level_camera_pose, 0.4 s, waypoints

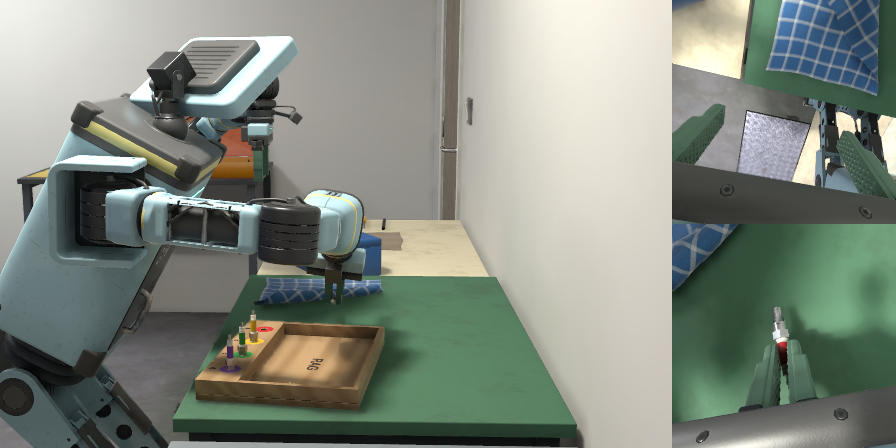R -4 495 1846, -4 87 48, 99 11 -11, 9. L -178 287 2200, 0 100 0, -3 0 -100, 110. Base. Camera 557, 0 18 98, 100 0 0
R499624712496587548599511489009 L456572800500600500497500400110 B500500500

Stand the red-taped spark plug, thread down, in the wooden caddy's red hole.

R490611701485598512593518467000 L455572800
